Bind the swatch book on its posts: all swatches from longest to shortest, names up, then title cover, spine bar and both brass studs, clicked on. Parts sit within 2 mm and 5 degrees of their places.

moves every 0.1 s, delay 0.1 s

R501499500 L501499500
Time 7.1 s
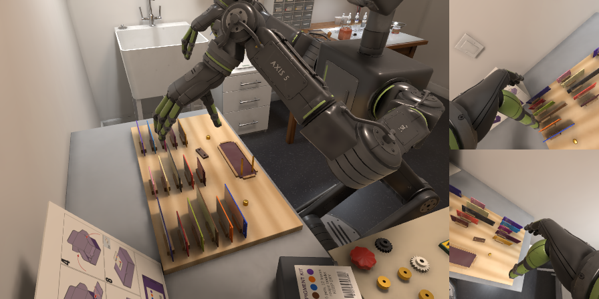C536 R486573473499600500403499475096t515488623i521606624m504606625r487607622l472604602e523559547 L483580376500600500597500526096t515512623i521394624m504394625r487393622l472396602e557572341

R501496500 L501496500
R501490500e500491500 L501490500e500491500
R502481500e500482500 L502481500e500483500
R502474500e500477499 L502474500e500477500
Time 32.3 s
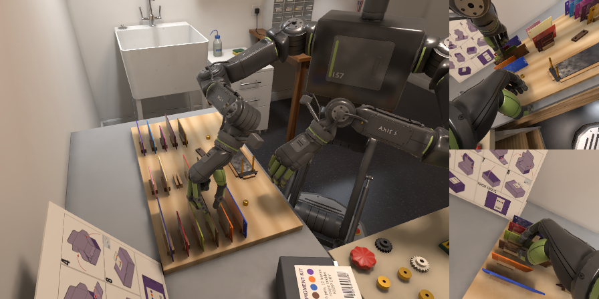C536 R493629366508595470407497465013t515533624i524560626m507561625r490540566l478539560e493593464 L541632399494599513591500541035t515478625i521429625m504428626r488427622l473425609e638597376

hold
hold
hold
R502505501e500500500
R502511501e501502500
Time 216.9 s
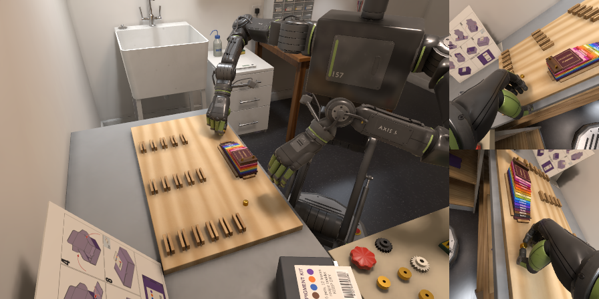C536 R498650477499600500477499403004t518532607i518559609m506544574r490540566l479539559e522578570 L541632399494599513591500541035t515478625i521429625m504428626r488427622l473425609e638597376

Rt501509495i502491494m500500497r500500497l500500497
Rt501510495m500500497
Rt501510496i502489495m500500497r500500497
Rt501510495m500500497r500500497l501501498
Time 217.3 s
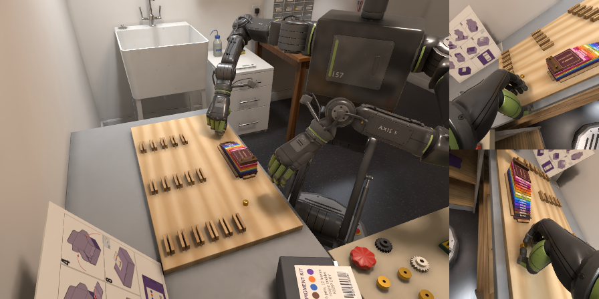C536 R498650477499600500477499403003t518533606i518558608m506544571r490540563l479540557e522578570 L541632399494599513591500541035t515478625i521429625m504428626r488427622l473425609e638597376

Ri502489494m500500497l501501498
Rm500500497r500500497l500501498
hold
Rm500500497r500501497l500500498
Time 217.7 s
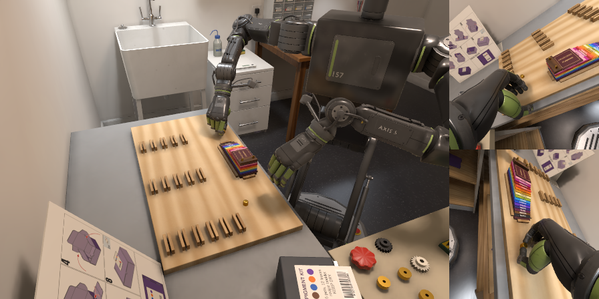C536 R498650477499600500477499403003t518533606i518558608m506544567r491540559l479541554e522578570 L541632399494599513591500541035t515478625i521429625m504428626r488427622l473425609e638597376

R501498500t501508496i502490495m500500497
R501494500500499500500t500505498i501493497l500501498e502500501
R502488499501498500500t500504498i501494497m500501498r499501498l500501498e501498501
R502480495501494500500e495493499
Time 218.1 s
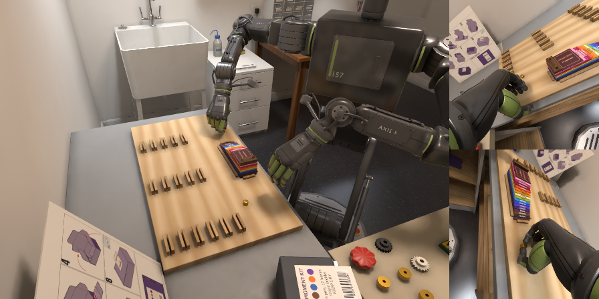C536 R498647477499600500478500402003t518533606i518558609m506544564r490541557l478541552e523578571 L541632399494599513591500541035t515478625i521429625m504428626r488427622l473425609e638596376

R503475491500489500500r499501499e489488495
R503472486500482500500r500502499e482490490
R504472480500477500500e475495485
R506473470500478500500t500505497i501493496r500501500
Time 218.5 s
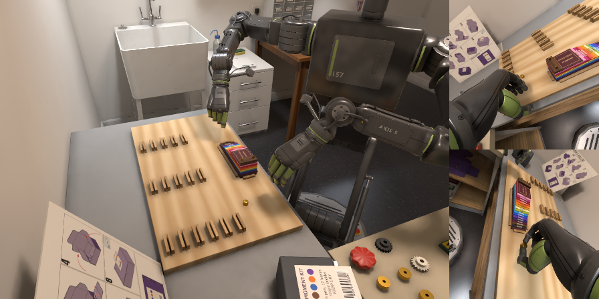C536 R499636471499600500502500400003t518533606i518558609m506545563r490543555l478542551e516574567 L541632399494599513591500541035t515478625i521429625m504428626r488427622l473425609e638597376

R508475460500481499500t500506497
R510478452500485499500i502492496
R511481447500488500500i502492495
R512485444500490500500
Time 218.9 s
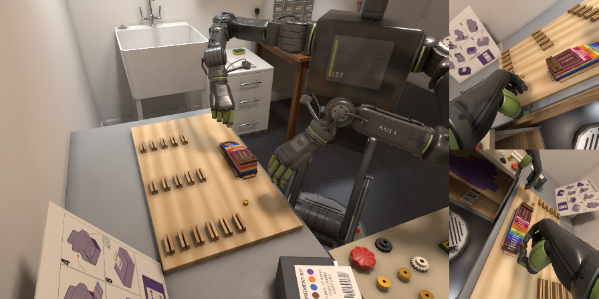C536 R503627451499600500526500403003t518533606i519558609m506545563r490543556l478542551e496572549 L541632399494599513591500541035t515478625i521429625m504428626r488427622l473425609e638597376

R514491444500492500500t501507497
R516497445499495500500t501507496i501491495
R517502447499496500500t501508496i501490494
R516507454t501510495i502489493
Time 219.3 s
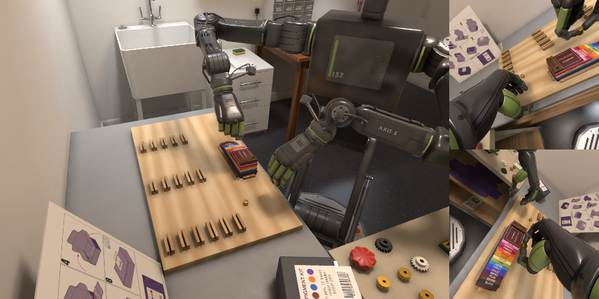C536 R509625427500600500535500407003t518533606i518558608m506545563r490543556l478542551e483567522 L541632399494599513591500541035t515478625i521429625m504428626r488427622l473425609e638597376

R513510463499499501500e491494456
R509510476
R506507487
R504504496499500500500
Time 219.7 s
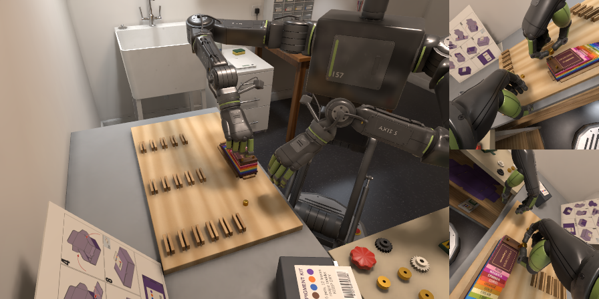C536 R514630415499600500537500407003t517533606i520558608m506545563r490543556l478542551e480566508 L541632399494599513591500541035t515478625i521429625m504428626r488427622l473425609e638596376

hold
R500499500
hold
hold
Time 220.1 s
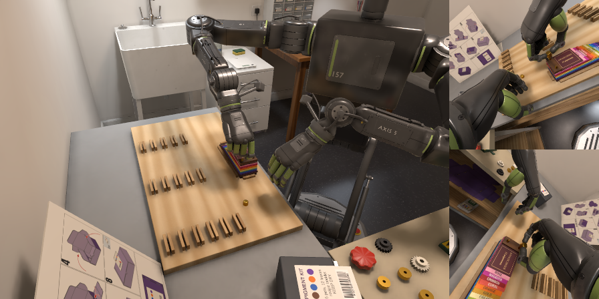C536 R514630415500600499537499407003t517533606i520558608m506545563r490543556l478542551e480566508 L541632399494599513591500541035t515478625i521429625m504428626r488427622l473425609e638596376

R501501501
R500503501
R500504501
R501504500
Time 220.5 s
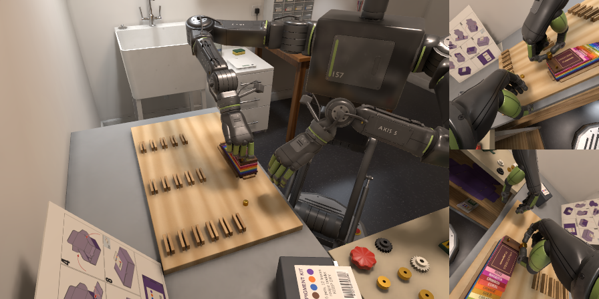C536 R513631415500600499537499407003t517533606i520558608m506545563r490543556l478542551e480567508 L541632399494599513591500541035t515478625i521429625m504428626r488427622l473425609e638596376

R501504500
R501503500
hold
R502500501
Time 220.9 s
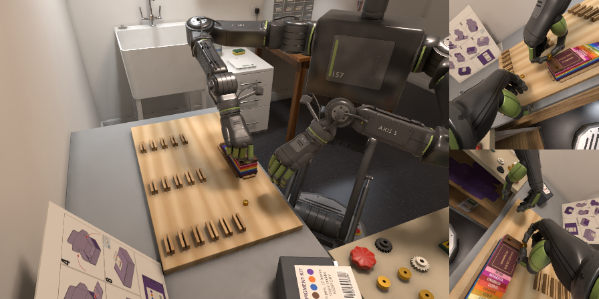C536 R513633415500600499537500407003t517533606i520558608m506545563r490543556l478542551e480567507 L541632399494599513591500541035t515478625i521429625m504428626r488427622l473425609e638596376

hold
hold
R501499500t503510495
R501501500
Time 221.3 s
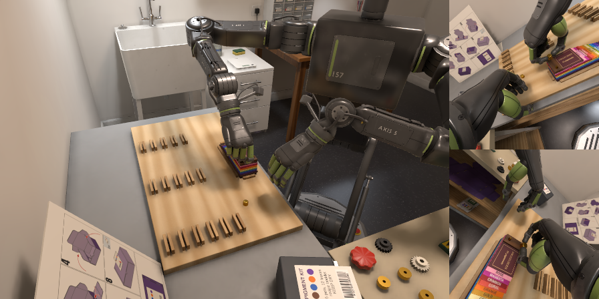C536 R513633415500600499537499407003t518533606i520558608m506545563r490543556l478542551e480567507 L541632399494599513591500541035t515478625i521429625m504428626r488427622l473425609e638596376

R501504501
R501505501
R501507501
hold
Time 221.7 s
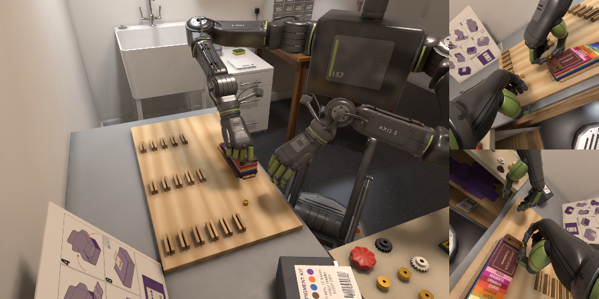C536 R513634415500600499537499407003t519533606i520558608m506545563r490543556l478542551e480568507 L541632399494599513591500541035t515478625i521429625m504428626r488427622l473425609e638596376

hold
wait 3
R501506501
hold
hold
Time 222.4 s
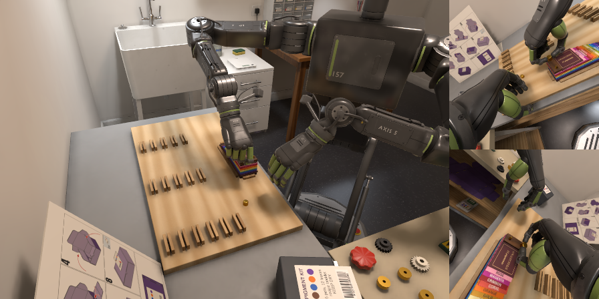C536 R513635415500600498537499407003t519533606i520558607m506545563r490543556l478542551e480568507 L541632399494599513591500541035t515478625i521429625m504428626r488427622l473425609e638596376

R501502501t500505498i500493497
R502503501t500501500i500499500
R501502501t500498500i500502500
R501499501t500495501i500504500
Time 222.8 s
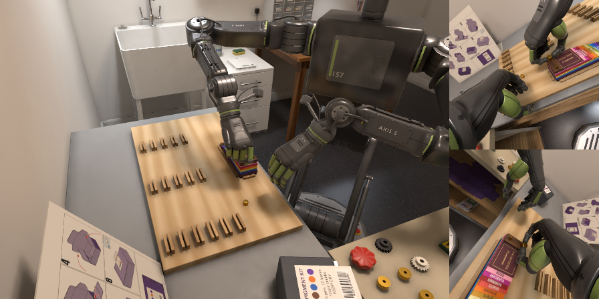C536 R513635415500600499537499407004t519533606i520559607m506545563r490543556l478542551e480568507 L541632399494599513591500541035t515478625i521429625m504428626r488427622l473425609e638596376

R501491498t500492502i500508500m500499502r500499502l500499501
R502484493t499494501i499508500m500499506r500498504l500499504
R503481479500500501500t498498499i498505500m500498507r500499503l500499503
R504483465i498501500m500499507r500499506l501499505
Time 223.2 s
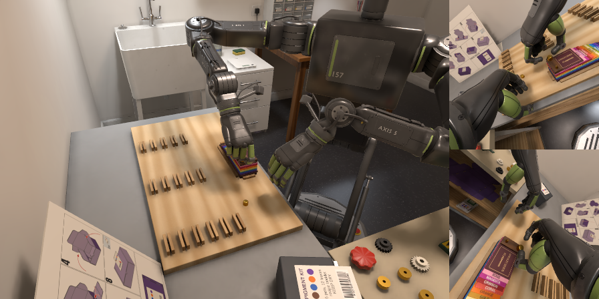C536 R513630411499600499537500407015t518525607i519568607m506543568r490541559l478540554e480566503 L541632399494599513591500541035t515478625i521429625m504428626r488427622l473425609e638596376

R505490455m500500505l500500503
R504500453t500501500m500501504r500500504l500500503e505498451
R503511463r500500502l500500502e506502460
R502521476500501501500r500500502
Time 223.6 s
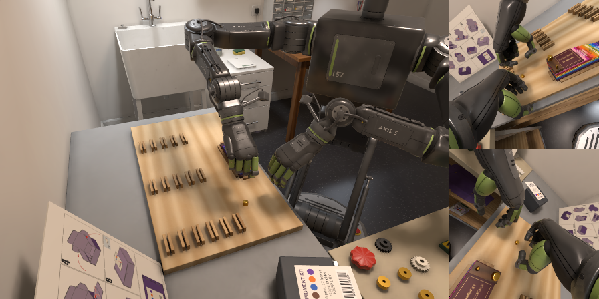C536 R515630392499600500537500407014t517527606i518567607m506544574r490541564l478540558e481565485 L541632399494599513591500541035t515478625i521429625m504428626r488427622l473425609e638596376

R502528486
R501527489l501500501
R501522493r500499501
R501514495l500499501
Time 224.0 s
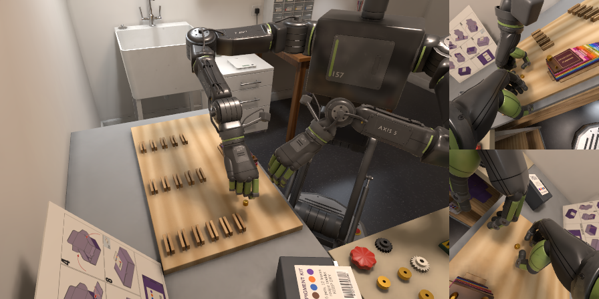C536 R515641387499600500536501407013t517527606i518567607m506544574r490541565l479540559e483570478 L541632399494599513591500541035t515478625i521429625m504428626r488427622l473425609e638596376

R502506498l500499501
hold
hold
hold
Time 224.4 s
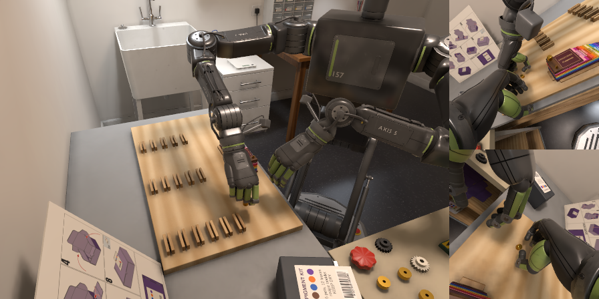C536 R515643386499600500536500407013t517527606i518567607m506544574r490540566l478539560e483571477 L541632399494599513591500541035t515478625i521429625m504428626r488427622l473425609e638596376

R501505500499500500500
R501512499
R501515499
R502512500
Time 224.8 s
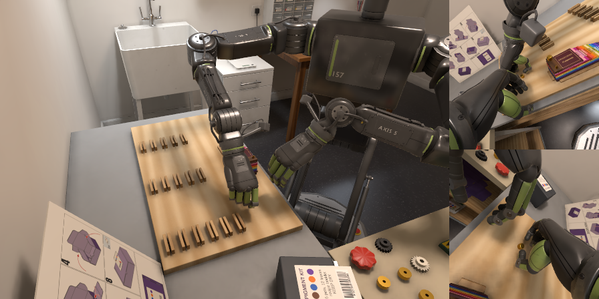C536 R515647386499600499536500407013t517527606i518567607m506544574r490540566l478539560e484574476 L541632399494599513591500541035t515478625i521429625m504428626r488427622l473425609e638596376

R502506501
hold
R501499500
R501499500
Rt500505500i500496500
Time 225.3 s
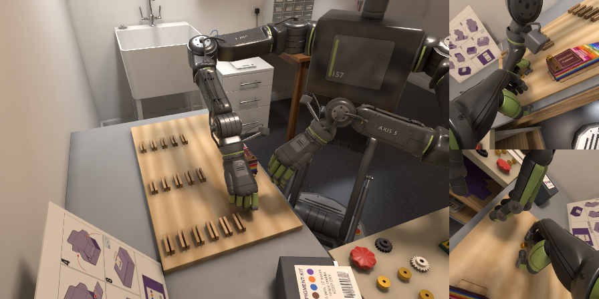C536 R515649386499600499536500407013t517527606i518567607m506544574r490540566l478539560e484575476 L541632399494599513591500541035t515478625i521429625m504428626r488427622l473425609e638596376

hold
Ri500496500
Ri500496500
Rt500501500i500496500
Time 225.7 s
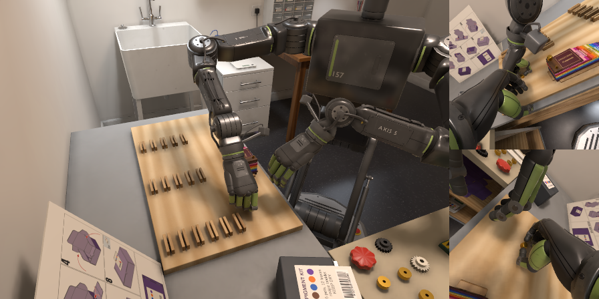C536 R515649386499600499536500407006t517532606i518563607m506544574r490540566l478539560e484575476 L541632399494599513591500541035t515478625i521429625m504428626r488427622l473425609e638596376

Rt500501500i500495500
Rt500503500i500495500
Rt500500499i500499499
Rt501504497i501496497m500500498r500501498l500500498
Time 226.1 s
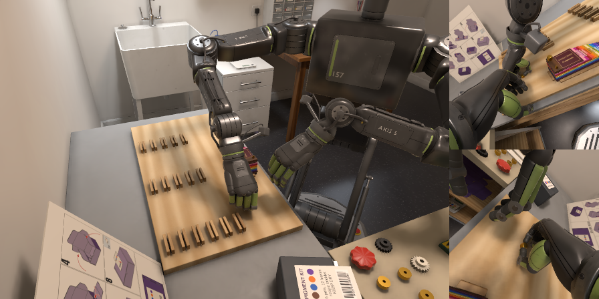C536 R515649386499600499536500407004t517533607i518559608m506544574r490540566l478539560e484575476 L541632399494599513591500541035t515478625i521429625m504428626r488427622l473425609e638596376

Rt501508495i501492495m500500497r500500497l501500497
Rt501510495i502491495m500500497r500500497
Rt501510496i502490495m500500497r500500497l501501497
Rm500500497r500500497
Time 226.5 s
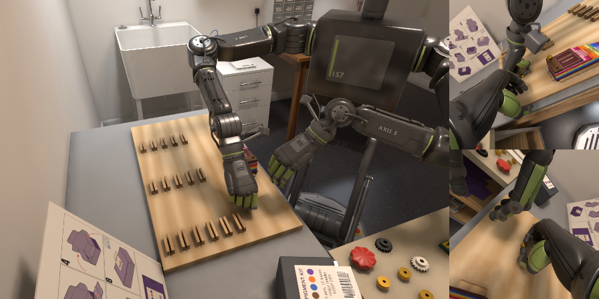C536 R515649386499600499536500407003t518534605i519559607m507544571r490540563l479539557e484575476 L541632399494599513591500541035t515478625i521429625m504428626r488427622l473425609e638596376

Rm500500497r500500497l501501498
Rm500500497r500500497l500500498
R501498500
R501496500m500500497r500501497l500500498
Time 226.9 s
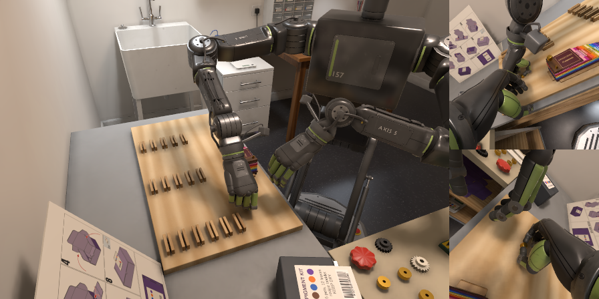C536 R515649386499600499536500407002t518534606i518559607m507544567r490540559l479540554e484575476 L541632399494599513591500541035t515478625i521429625m504428626r488427622l473425609e638596376

R502489501e499492501
R502480502m500500497l500501498
R502466505
R503455510m500501498r499501499
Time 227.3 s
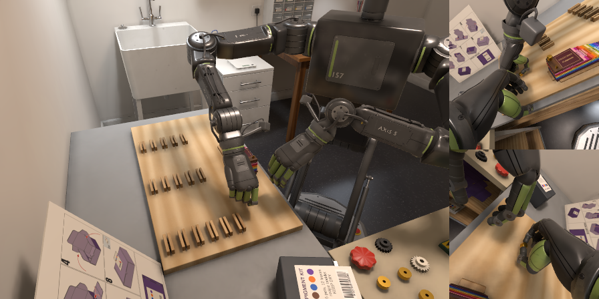C536 R515641386499600499536499407002t518534606i518559607m507544564r490541557l479541552e483570478 L541632399494599513591500541035t515478625i521429625m504428626r488427622l473425609e638597376

R506453520
R508460530500499500500l500501499e494481530
R510476543r500501499
R512492552
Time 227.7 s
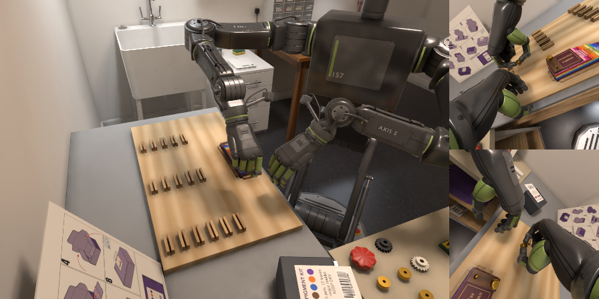C536 R518625399498600498537499407003t518534606i518559607m507545563r490542556l478542551e480563491 L541632399494599513591500541035t515478625i521429625m504428626r488427622l473425609e638596376

R512504551501500499500
R510509542
R507511528
R505509515
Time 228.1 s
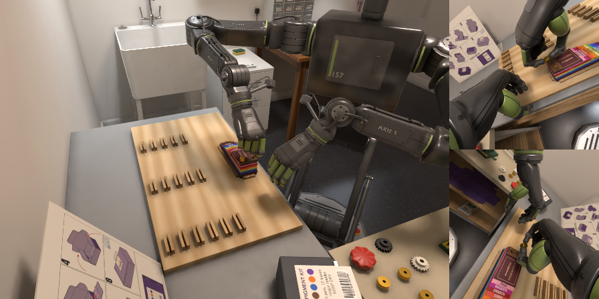C536 R521628417499600498537499407003t518534606i518559607m507545563r490542556l478542551e480566507 L541632399494599513591500541035t515478625i521429625m504428626r488427622l473425609e638597376

R503505506
hold
hold
hold
R501500501
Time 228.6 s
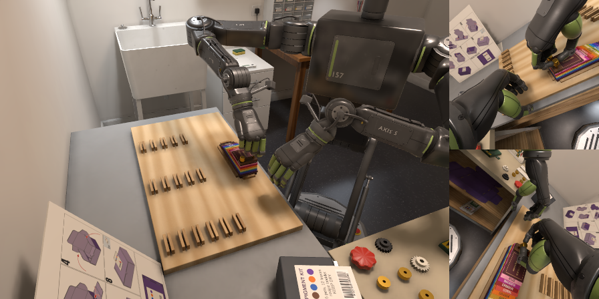C536 R522630418499600499537499407003t518534606i518559607m507545563r490542556l478542551e480567508 L541632399494599513591500541035t515478625i521429625m504428626r488427622l473425609e638597376

R501501500
R501503500
R501504500
R501504500
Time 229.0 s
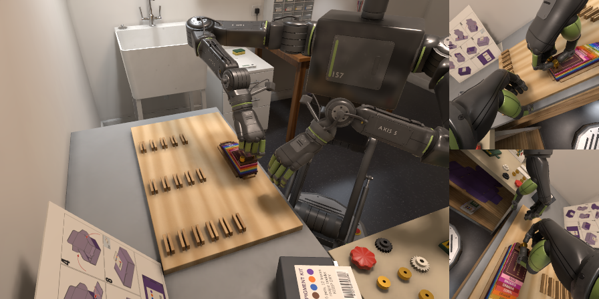C536 R522631418499600499537499407003t518534606i518559607m507545563r490542556l478542551e480567508 L541632399494599513591500541035t515478625i521429625m504428626r488427622l473425609e638597376

R502504500
R502504501
R501503501
R501502500
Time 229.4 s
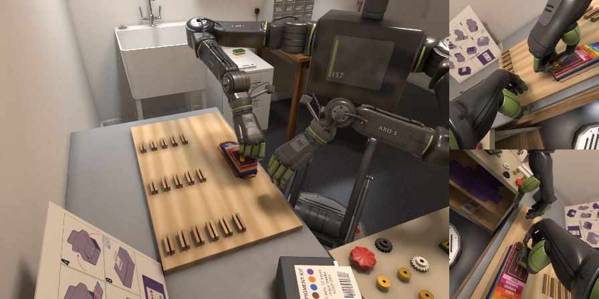C536 R522633418499600499537499407003t518534606i518559607m507545563r490542556l478542551e480568507 L541632399494599513591500541035t515478625i521429625m504428626r488427622l473425609e638597376

hold
hold
hold
R501500501
R501502501
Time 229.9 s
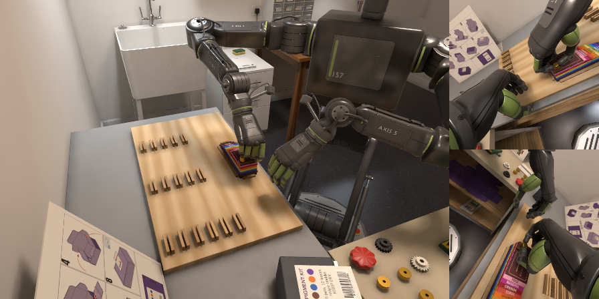C536 R522634418499600499537499407003t518534606i518559607m507545563r490542556l478542551e480568507 L541632399494599513591500541035t515478625i521429625m504428626r488427622l473425609e638597376

R501504501
R501505500
hold
R501504501
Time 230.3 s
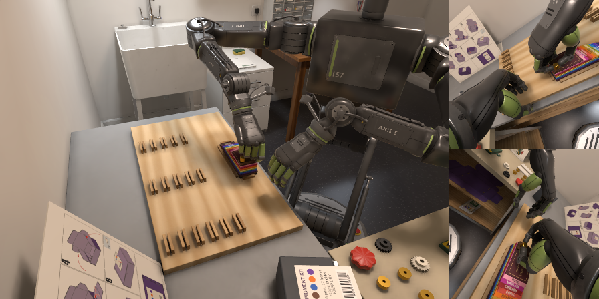C536 R522634418499600498537499407003t518534605i519559607m507545563r490542556l478542551e480568507 L541632399494599513591500541035t515478625i521429625m504428626r488427622l473425609e638597376

R501505501
hold
hold
hold
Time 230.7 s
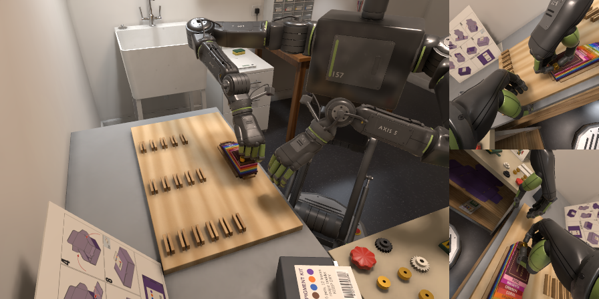C536 R522635418499600498537499407003t518534605i519559607m507545563r490542556l478542551e480568507 L541632399494599513591500541035t515478625i521429625m504428626r488427622l473425609e638597376

R501505501
Rt500509497i502489495r500501500
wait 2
R501504501t500505499i501494498
Rt500500499i499500500r500499500
R501503501t500498500i499502500
R501500501t500496501i499504500
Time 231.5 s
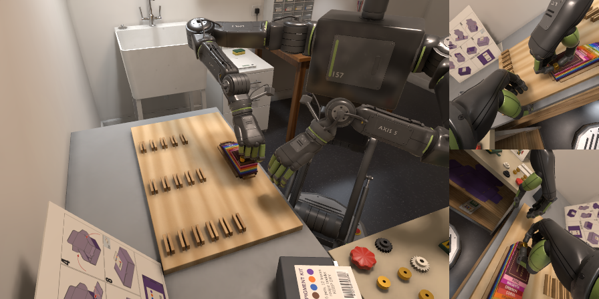C536 R522635418499600499537499407004t518533605i518559607m507545563r490543556l478542551e480569507 L541632399494599513591500541035t515478625i521429625m504428626r488427622l473425609e638597376

R501494501t499492500i499509500m500499503r500499502l500499501
R501488501500501500500t499491501i499509500m500499507l501497503
R500482505500503500500t499495501i499506501m500499508r500499506l501498505 L503495499
R497476510500506500500m500499507r500499504 L505490497
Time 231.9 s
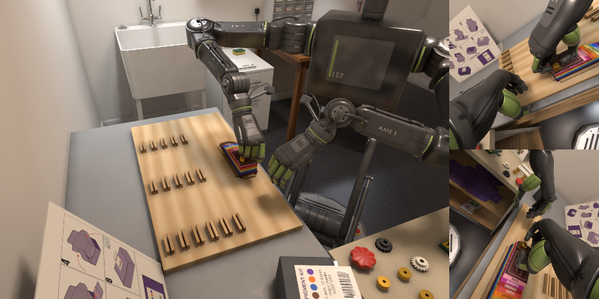C536 R521632418499600499536499407016t518525606i517568607m507544567r490541558l478540553e480568509 L541632399494599513591500541035t515478625i521429625m504428626r488427622l473425609e638596376

R493472517500511500500m500500505l500500502 L508484495
R489472522500515500500r500500502l500500502 L511479493
R487472525500516500500r500500502 L512476491
R488475525501516500500 L511477491
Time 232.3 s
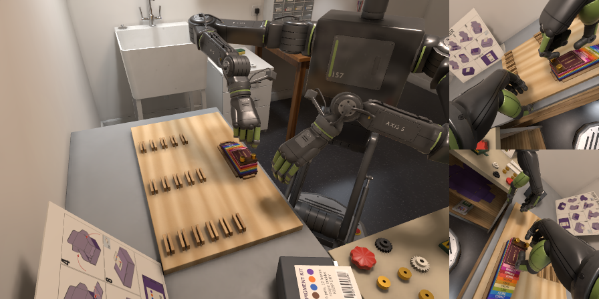C536 R517621426500600499518499402017t517524607i517569608m507543573r490541562l478539556e483567522 L545625396494599513591500541035t515478625i521429625m504428626r488427622l473425609e642592374

R491481519501513500500r500500502l500500502 L509482493
R494487512501508500500r500500502 L507488495
R498493506501504500500r500500502
Rl501500501 L502498500
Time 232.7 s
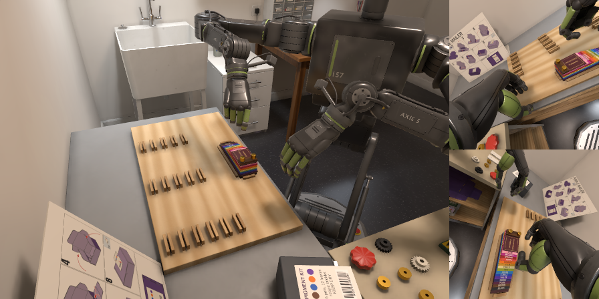C536 R513614434500600499502499400017t517524607i517569608m507544574r490541565l478539559e485567530 L548619393494599513591500541035t515478625i521429625m504428626r488427622l473425609e644589373

hold
hold
hold
hold
